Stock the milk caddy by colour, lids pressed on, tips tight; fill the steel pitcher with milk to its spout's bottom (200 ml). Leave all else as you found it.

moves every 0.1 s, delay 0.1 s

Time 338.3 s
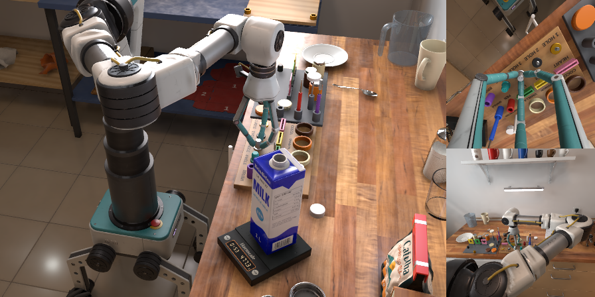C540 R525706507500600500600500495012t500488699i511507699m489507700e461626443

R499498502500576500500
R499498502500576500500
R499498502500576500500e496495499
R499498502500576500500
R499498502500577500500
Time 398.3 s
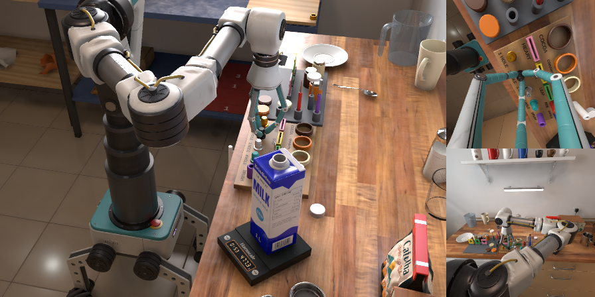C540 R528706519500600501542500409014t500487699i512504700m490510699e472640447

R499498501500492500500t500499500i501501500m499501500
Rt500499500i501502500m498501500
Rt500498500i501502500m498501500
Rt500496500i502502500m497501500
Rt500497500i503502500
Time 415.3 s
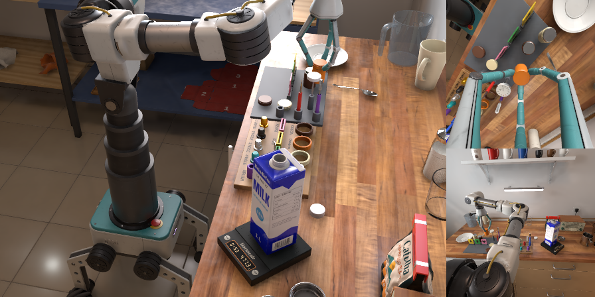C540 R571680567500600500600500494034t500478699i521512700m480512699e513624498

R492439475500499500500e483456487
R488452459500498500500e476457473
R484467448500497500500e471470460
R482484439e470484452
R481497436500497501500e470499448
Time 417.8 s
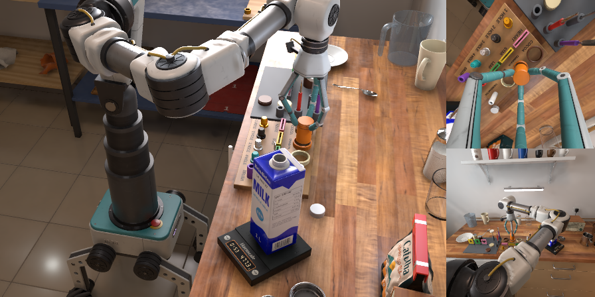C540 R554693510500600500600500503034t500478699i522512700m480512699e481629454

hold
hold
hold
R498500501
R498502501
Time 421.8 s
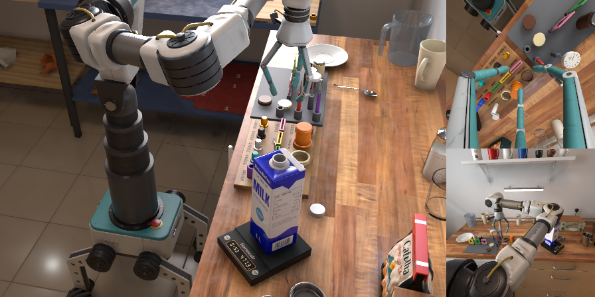C540 R544684536500600500600500503062t500463699i532518700m468519699e489620463

R474515564
R475525561
R478537552
R482547541
R488547527500500500500
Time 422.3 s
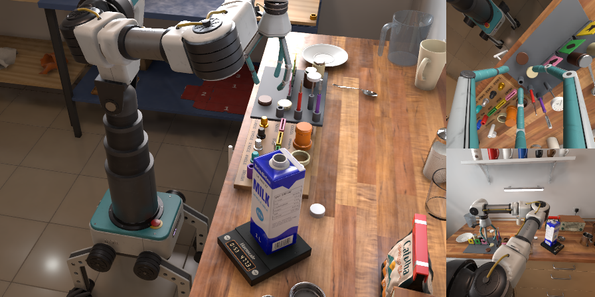C540 R535695558500600500600500503062t500463699i532518700m468519699e500623474

R493540515
R496526507e504513502
R498514503
hold
hold
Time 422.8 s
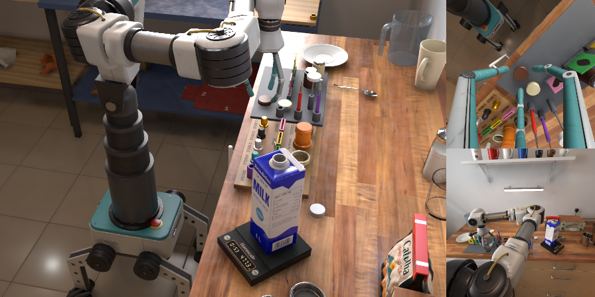C540 R533706562500600500600500503062t500463699i532518700m468519699e502628476

hold
hold
hold
R500503501t500504500i496498500m503498500
R500507501t500505500m504498500
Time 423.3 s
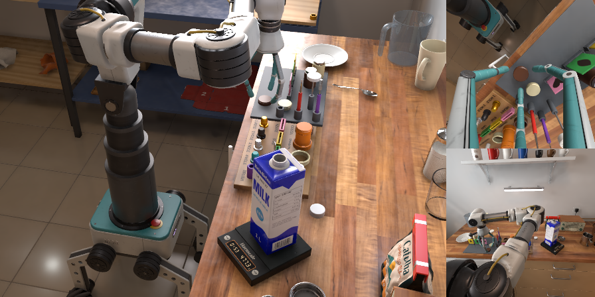C540 R534706562500600500600500503061t500463699i532518700m468518699e502628476

R500511501i496498500m504498500
R500511501t500505500i495497500m504498500
R499508501t500505500m504498500
Rt500505500i495497500m504498500
R499501501t500505500i495497500m504497500
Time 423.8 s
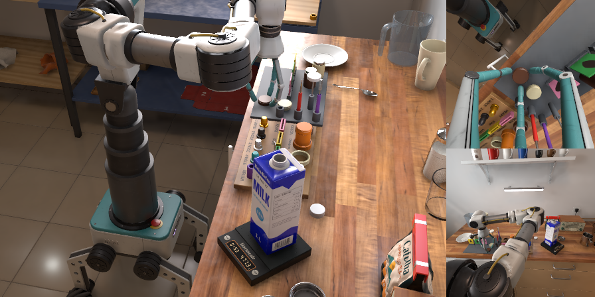C540 R534710562500600500600500503045t500472699i525514700m474515699e503630476

Rt500505500m504497500
Rt500504500i496497500m504498500
Rt500500501i495497500m504498500
Rt500504499i494497498m505497498
Rt500512496i485492495m515492495
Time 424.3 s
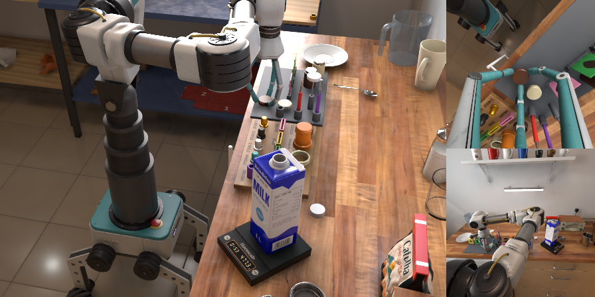C540 R534710562500600500600500503037t500475700i521512700m478512700e503630476

Rt500521493i477487491m524487491
Rt500521493i474485490m526485490
Rt500519494i474485489
hold
Ri474484489m526485490
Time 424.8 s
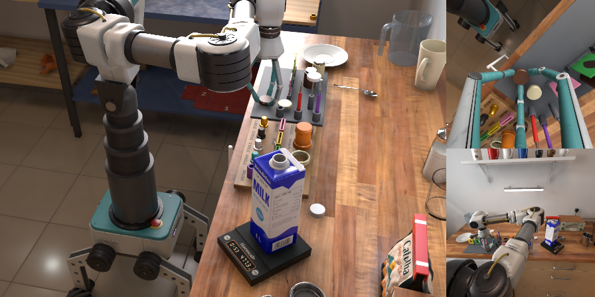C540 R534710562500600500600500503033t500478698i520512699m478512699e503630476

hold
R500494501
R500484502
R504469504
R511453509500498500500
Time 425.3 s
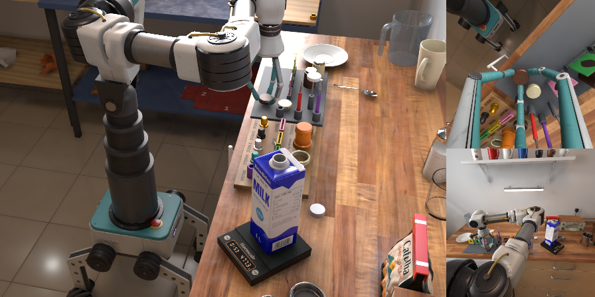C540 R534707562500600500600500503033t500478698i520512699m478512699e502629476

R523448517500497500500
R536452526500494500500e513476532
R548465534500493500500
R556479539500492500500
R559491541500491500500
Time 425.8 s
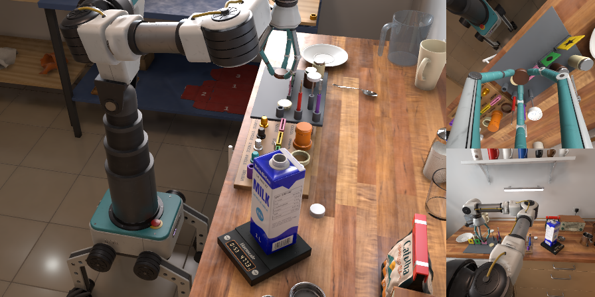C540 R549690571500600500599500510033t500478698i520512699m478512699e508621489

R559501540500491500500
R551508535500492499500
R537515526t500518495i474485490m527486490
R522515515500497499500
R510510507
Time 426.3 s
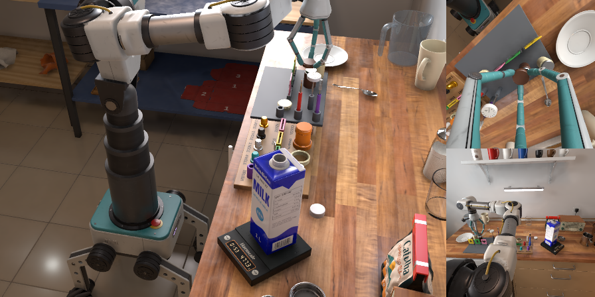C540 R568693583499600500598501520033t500478698i520512699m479512699e516625508

hold
hold
R499500501500500499500
hold
hold
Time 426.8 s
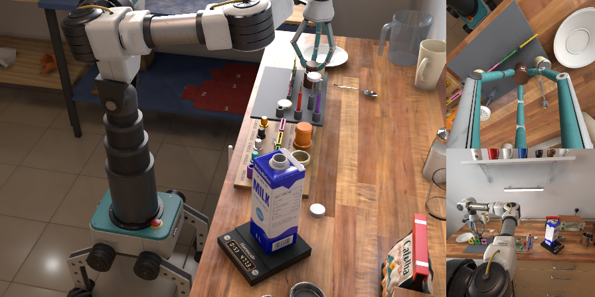C540 R569695584500600500598500520033t500478698i520512699m479512699e516626508

R499499501
hold
hold
R499500502
R498501502499500499500
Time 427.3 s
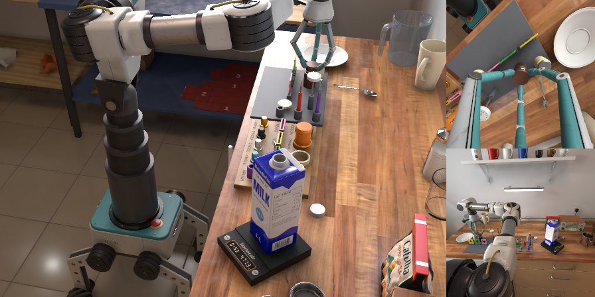C540 R569695584500600500598500520033t500478698i520512699m479512699e516626508

R497503503
R497505502
R498506502
R499507501
R499506501
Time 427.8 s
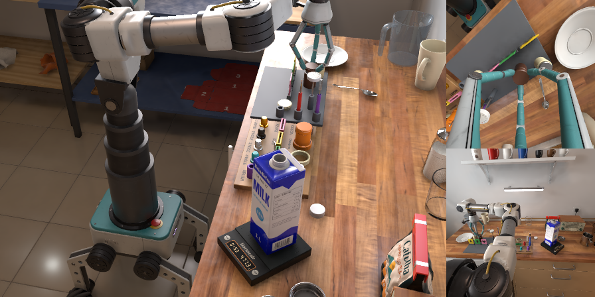C540 R569697584501600499598499520033t500478698i520512699m479512699e516627508

hold
hold
hold
R499500501
hold
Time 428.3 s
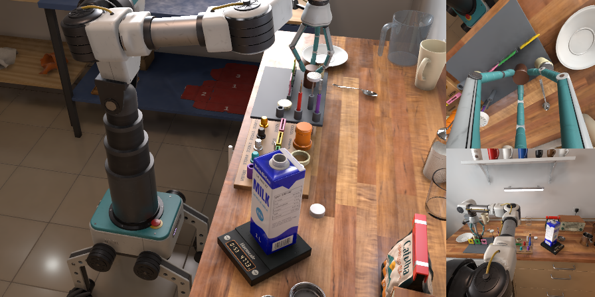C540 R569698584501600499598499520033t500478698i520512699m479512699e516627508

hold
R499501501
hold
hold
Rt500516495i475486490m526487490
